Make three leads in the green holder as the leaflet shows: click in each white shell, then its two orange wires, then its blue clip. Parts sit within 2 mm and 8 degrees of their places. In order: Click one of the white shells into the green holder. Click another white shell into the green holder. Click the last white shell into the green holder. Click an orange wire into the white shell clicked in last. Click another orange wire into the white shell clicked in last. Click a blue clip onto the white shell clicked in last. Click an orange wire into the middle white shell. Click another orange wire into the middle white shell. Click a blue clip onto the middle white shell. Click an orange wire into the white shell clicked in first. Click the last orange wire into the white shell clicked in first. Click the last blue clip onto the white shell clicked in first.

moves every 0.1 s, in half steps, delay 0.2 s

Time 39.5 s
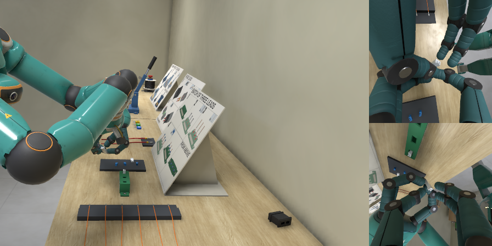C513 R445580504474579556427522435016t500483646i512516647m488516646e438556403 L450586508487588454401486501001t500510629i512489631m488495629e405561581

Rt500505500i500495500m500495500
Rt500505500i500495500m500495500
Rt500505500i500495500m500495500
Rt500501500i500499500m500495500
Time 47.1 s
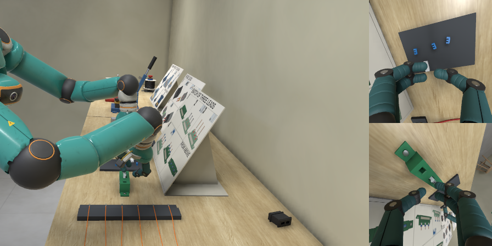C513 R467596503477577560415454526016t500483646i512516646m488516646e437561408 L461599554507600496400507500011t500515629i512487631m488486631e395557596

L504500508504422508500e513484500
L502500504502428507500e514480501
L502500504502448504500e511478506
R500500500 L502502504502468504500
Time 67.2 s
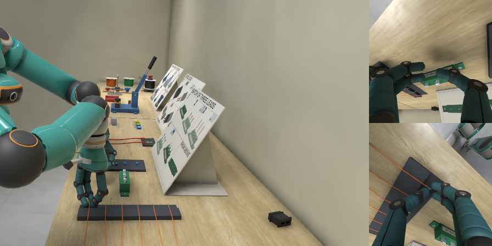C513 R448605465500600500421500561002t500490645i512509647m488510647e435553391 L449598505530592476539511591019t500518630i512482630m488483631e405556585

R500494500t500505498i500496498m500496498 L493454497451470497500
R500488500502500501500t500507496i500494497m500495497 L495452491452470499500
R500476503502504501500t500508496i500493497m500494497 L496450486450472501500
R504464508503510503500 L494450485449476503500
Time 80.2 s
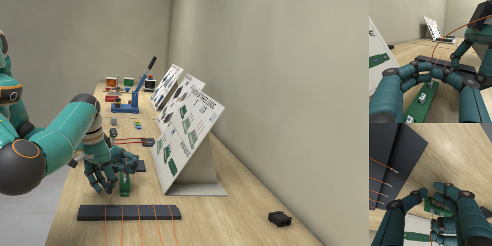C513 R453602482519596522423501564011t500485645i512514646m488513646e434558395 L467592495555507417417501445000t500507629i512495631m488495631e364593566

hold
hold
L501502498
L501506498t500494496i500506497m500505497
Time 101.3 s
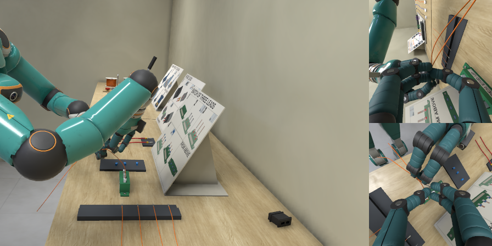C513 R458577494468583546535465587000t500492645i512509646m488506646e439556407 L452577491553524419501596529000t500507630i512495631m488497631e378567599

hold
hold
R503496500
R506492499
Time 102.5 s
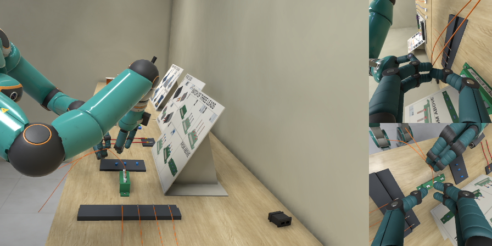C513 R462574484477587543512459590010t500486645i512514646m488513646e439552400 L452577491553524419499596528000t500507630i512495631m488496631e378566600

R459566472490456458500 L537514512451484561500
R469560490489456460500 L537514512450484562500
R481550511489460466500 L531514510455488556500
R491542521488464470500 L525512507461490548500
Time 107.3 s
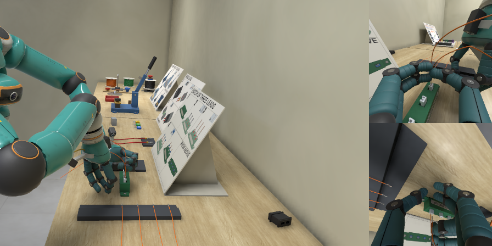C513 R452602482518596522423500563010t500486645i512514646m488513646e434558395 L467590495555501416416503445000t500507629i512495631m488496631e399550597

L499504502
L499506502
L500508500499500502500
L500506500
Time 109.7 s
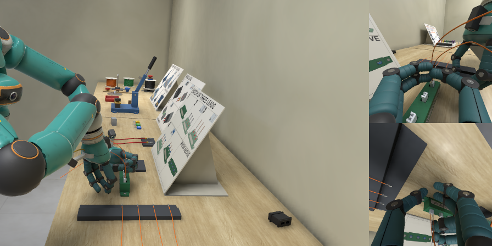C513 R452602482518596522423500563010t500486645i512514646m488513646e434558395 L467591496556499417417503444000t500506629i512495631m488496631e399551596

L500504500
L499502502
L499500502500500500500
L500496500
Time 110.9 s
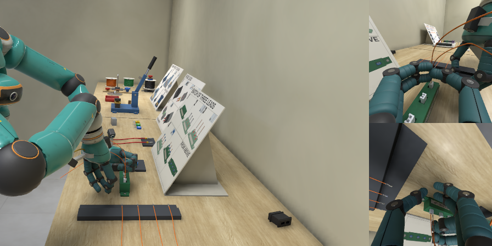C513 R452602482518596522423500563010t500486645i512514646m488513646e434558395 L467591496556499417417503444000t500506629i512495631m488496631e399551596

L500506500502500501500
hold
hold
L499504502
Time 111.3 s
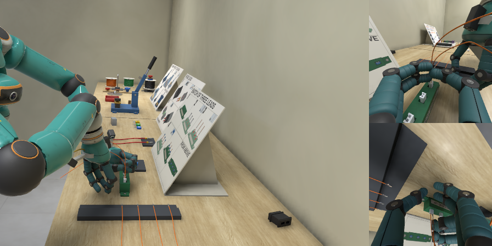C513 R452602482518596522423500563010t500486645i512514646m488513646e434558395 L467591496556499417417503444000t500506629i512495631m488496631e399552596

L499502502
L502498501500502500500
L502494501498506499500
L502492501498514499500
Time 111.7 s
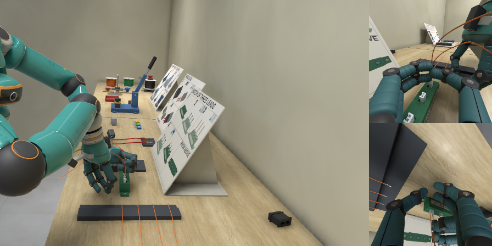C513 R452602482518596522423500563010t500486645i512514646m488513646e434558395 L466591496556500417417503444000t500506629i512495631m488496631e399552596

L504494501500522500500
L504496501502528501500
L503500500502530501500
L502500501500528500500
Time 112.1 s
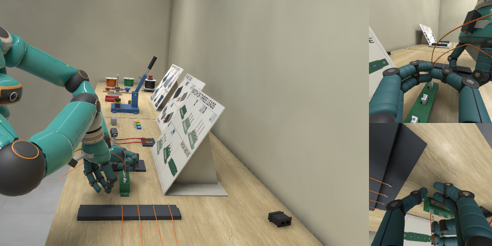C513 R452602482518596522423500563010t500486645i512514646m488513646e434558395 L467590496547499412412503453000t500506629i512495631m488496631e404546595

L502500501501526498500
L502500501503522500500
L502500501502514501500
L500500500t500497498i500503498m500503498
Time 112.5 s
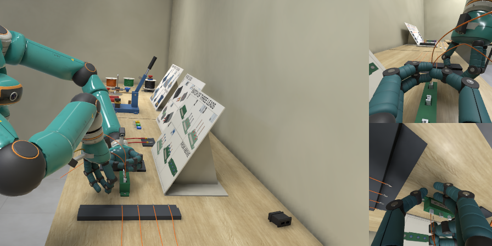C513 R452602482518596522423500563010t500486645i512514646m488513646e434558395 L467590496528499404404504472000t500506629i512495631m488496631e412539589

L500498500500502500500
L500500500
hold
Lt500496498i500504498m500504498
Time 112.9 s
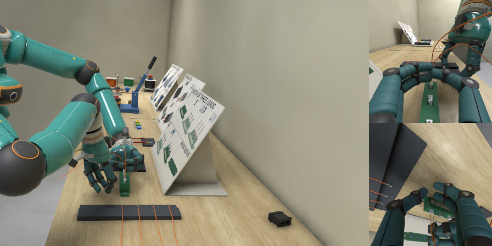C513 R452602482518596522423500563010t500486645i512514646m488513646e434558395 L467590496521500402402503479000t500506629i512495631m488496631e414537587

hold
Lt500495497i500504497m500505497
Lt500496498
L501500498t500497498i500503498m500504498
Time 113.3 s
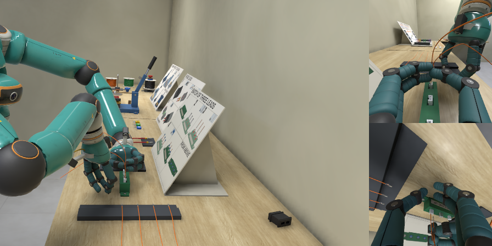C513 R452602482518596522423500563010t500486645i512514646m488513646e434558395 L467590496521500402402503479000t500506629i512496631m488496631e414537587

L500502497
L501504496500500497500
L501506496
L501506496
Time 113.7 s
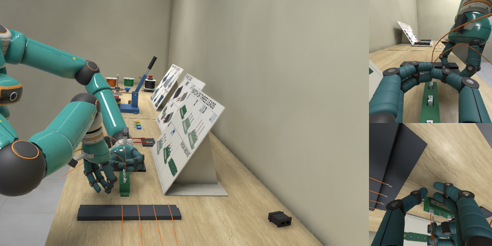C513 R452602482518596522423500563010t500486645i512514646m488513646e434558395 L467590496521500402402503479000t500506629i512495631m488496631e414537587

L501506498
L500508500
hold
L499508502
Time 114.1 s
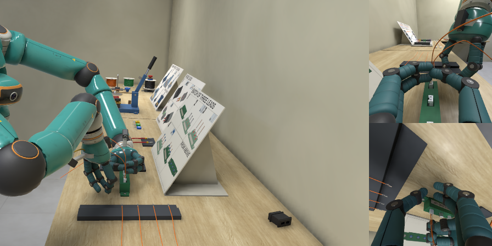C513 R452602482518596522423500563010t500486645i512514646m488513646e434558395 L467591495521500402402504479000t500506629i512495631m488496631e414539586

hold
hold
hold
L500504500
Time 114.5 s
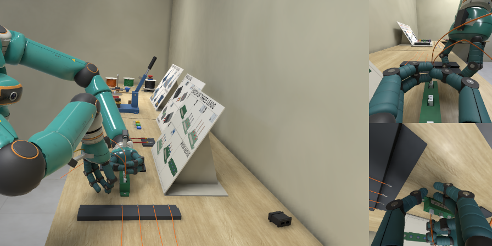C513 R452602482518596522423500563010t500486645i512514646m488513646e434558395 L467591495521499402402504479000t500506629i512496631m488497631e414539586

L500500500
L502498501
L502494501
L502494504
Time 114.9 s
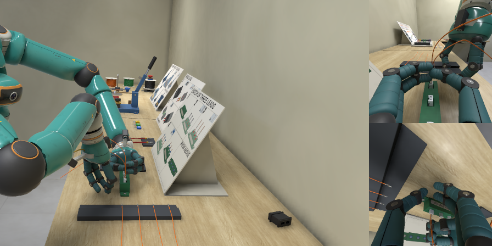C513 R452602482518596522423500563010t500486645i512514646m488513646e433558395 L467591495521500402402504479000t500506629i512496631m488497631e414539586

L502498504
L500506503
L500508500
L500508500
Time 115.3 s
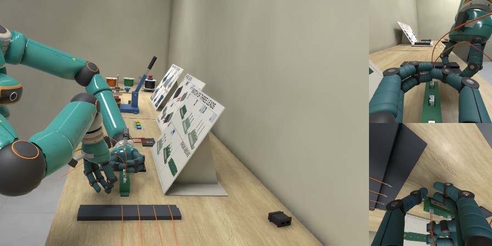C513 R452602482518596522423500563010t500486645i512514646m488513646e434558395 L467590496521500402402504479000t500506629i512496631m488497631e414538586

L500506500
hold
hold
hold
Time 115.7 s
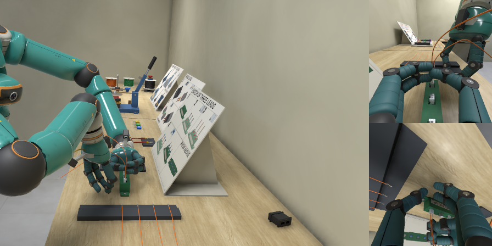C513 R452602482518596522423500563010t500486645i512514646m488513646e434558395 L467591496521499402402504479000t500506629i512496631m488497631e414539586

hold
R500500487 L502502501
R497500475 L500498500
R497500469 L500496500500496500500
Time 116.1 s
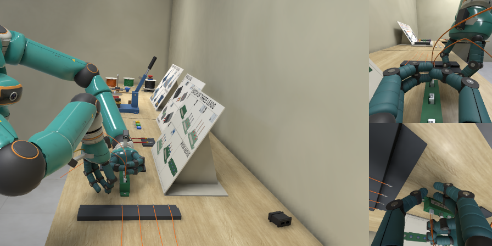C513 R452602482518596522423500563010t500486645i512514646m488513646e434558395 L467592495521499402402504479000t500506629i512496631m488497631e414539586

R497500472 L500492500498490499500
R498500483 L498494499498480499500e481504523
L496496499500472500500
L497498500500470500500
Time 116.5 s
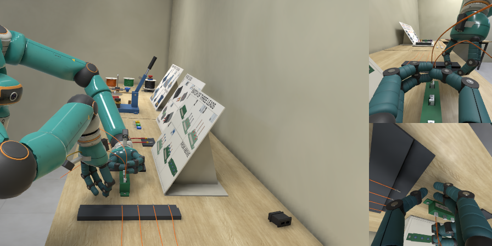C513 R452602476518596522423500564010t500486645i512514646m488513646e431557389 L467591495524499403403505476000t500506628i512496631m488497631e413539587

L497500500500468500500
L497500500500468500500
L496500499500468500500
L496500499500468500500
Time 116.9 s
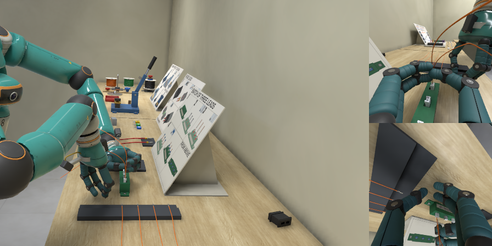C513 R452602475518596522423500563010t500486645i512514646m488513646e431557389 L467590495545499411411505455000t500505628i512496631m488497631e405545594

L496498499498468499500e438574501
L497498497498470499500
L498498499500470500500
L498498499500470500500
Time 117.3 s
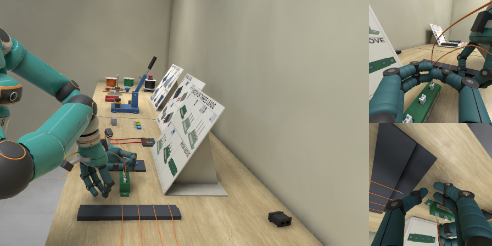C513 R452602475518596522423500563010t500486645i512514646m488513646e431557389 L467590496563500422422504437000t500505628i512496631m488497631e392559596

L498500499500470500500
L498502499500478500500
L498502499500486500500
L500500500
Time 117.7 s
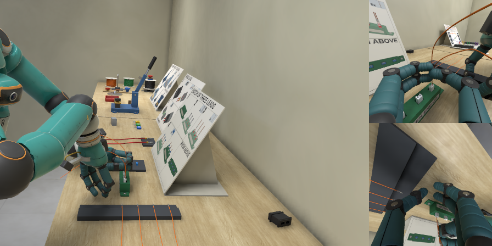C513 R452602475518596522423500563010t500486645i512514646m488513646e431557389 L467590496580499440440504420000t500505628i512496631m488497631e385569593

hold
hold
hold
hold
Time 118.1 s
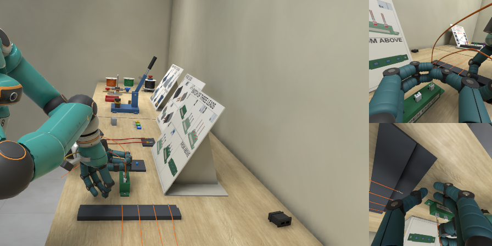C513 R452602475518596522423500563010t500486645i512514646m488513646e431557389 L467590496584499445445503416000t500505628i512496631m488497631e384571591

L500502503
L500504503502500501500
L500506503
L499506502
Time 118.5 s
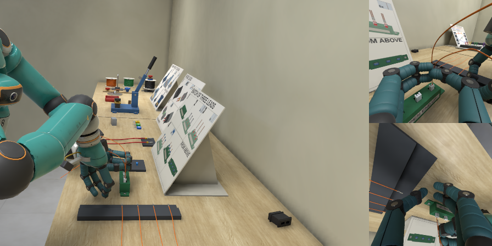C513 R452602475518596522423500563010t500486645i512514646m488513646e431557389 L467590496584499445445503417000t500505628i512496631m488497631e384571592

L500508500
L500508500
L500506500
hold
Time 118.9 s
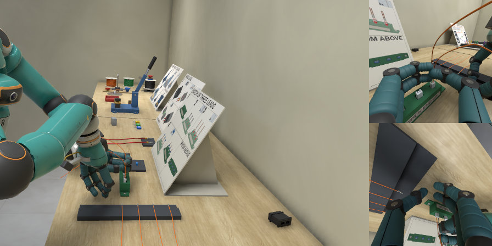C513 R452602475518596522423500563010t500486645i512514646m488513646e431557389 L467591497584500445445504417000t500505628i512496631m488497631e384571591

hold
hold
hold
hold
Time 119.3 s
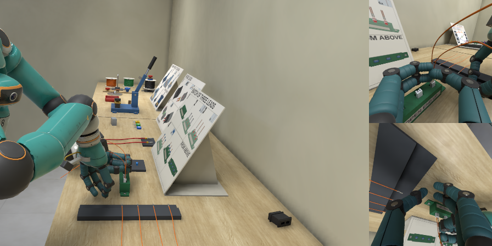C513 R452602475518596522423500563010t500486645i512514646m488513646e431557389 L467592496584500445445504416000t500505628i512496631m488497631e384571591

L500500500
L500498500
L500494500501504498500
L502490501501510498500
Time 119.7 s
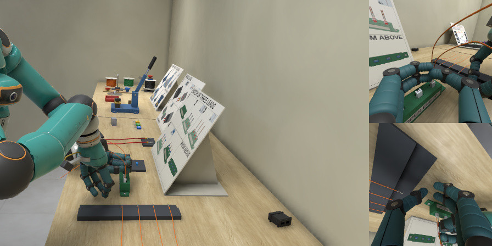C513 R452602475518596522423500563010t500486645i512514646m488513646e431557389 L467592496584500445445504416000t500505628i512496631m488497631e384571591

L502492501500518500500
L502496501500526500500
R499500507 L502500501500528500500
R501500514 L503502503500528500500
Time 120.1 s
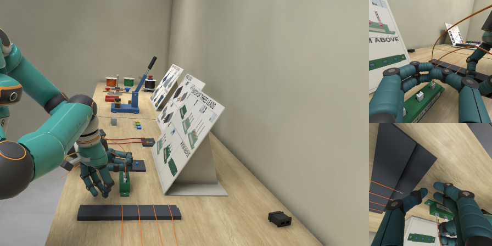C513 R452602475518596522423500563010t500486645i512514646m488513646e431557389 L467590496579500439439504421000t500505628i512496631m488497631e384569593

R502502523 L502502501499528502500
R503502525500500497500 L502502501500528503500
R502502523 L502500501502522501500
R502500517 L502500501500514500500
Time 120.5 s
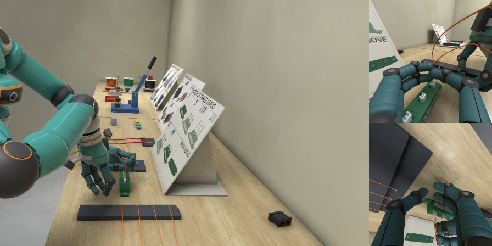C513 R452602478518596522423500563010t500486645i512514646m488513646e432558391 L467591496565500424424504435000t500505628i512496631m488497631e389562596

R500500510 L498500499499508502500
hold
L500500500500500500500
hold
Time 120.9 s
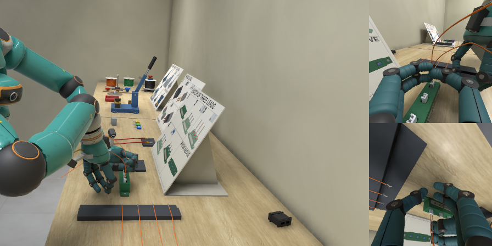C513 R452602482519596522423501563010t500486645i512514646m488513646e434558395 L467591496555500417417504445000t500505628i512496631m488497631e397553597

L500500500
hold
hold
R501494496505504504500 L500496500
R503484490511510512500 L500492500
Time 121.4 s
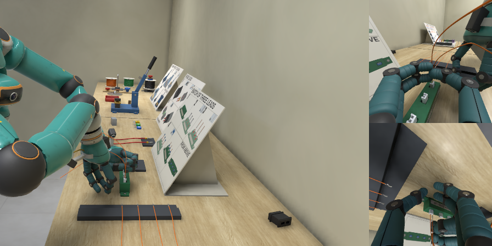C513 R452602482519596522423501563010t500486645i512514646m488513646e434558395 L467591496555500417417504445000t500505628i512496631m488497631e397553597

R508470481520516519500 L500484500503500497500
R511460473527522527500 L499476502508500491500
R513452472531526535500 L499470504519500477500
R516448477533528539500 L499462507531500461500
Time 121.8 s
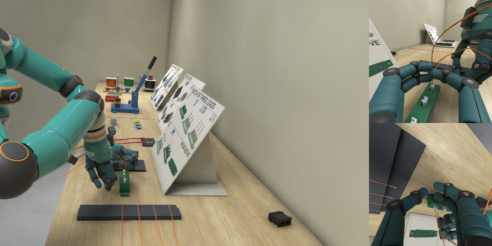C513 R453597479511594531430486569010t500486645i512514646m488513646e432558391 L467588496555500417417506445000t500505628i512496631m488497631e396553598

R520448491530528542500 L498456509543502447500
R523450503528526545500 L494456508549502439500
R526448513525524546500 L486458501549504437500
R526448516523524547500 L478462492550506438500
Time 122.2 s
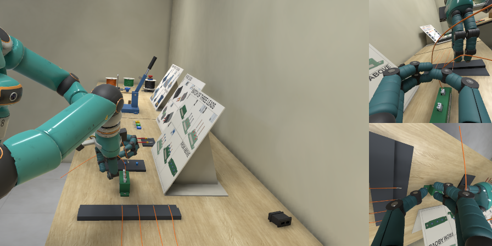C513 R456586476492586550455452575010t500486645i512514646m488513646e428556382 L466579498556505417425546452000t500505628i512496631m488497631e392552601

R526448519522522549500 L467464481552506436500
R523452519521520550500 L460470476550506438500
R523454519517518552500 L460472476549506439500
R520460519516516554500 L463474475545508444500
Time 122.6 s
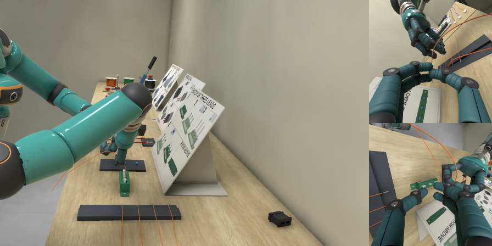C513 R462575480473570566490429570010t500486645i512514646m488513646e430556387 L460572495556511418456588481000t500505628i512496631m488497631e382562601

R510476523516512554500 L474480481531506461500
R498494524513510554500 L484488487519504477500
R491506524510508554500 L492494494509502489500
R488510521508506550500
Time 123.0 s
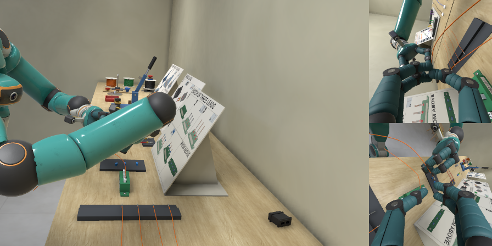C513 R464567485457548577527426561010t500486645i512514646m488513646e433558394 L454567491557515419489599510000t500505628i512496631m488497631e379567599

R489510517507504536500
R494506511504502521500
R498502506502500510500
hold
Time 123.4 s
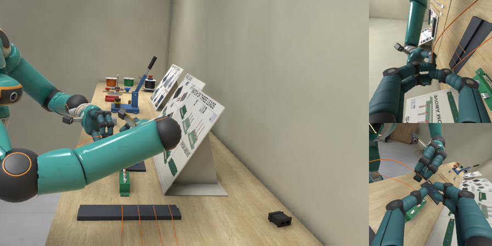C513 R462568489448528580552436556010t500486645i512514646m488513646e432563400 L453567490557515419492599513000t500505628i512496631m488497631e379567599

R500500500
hold
hold
hold
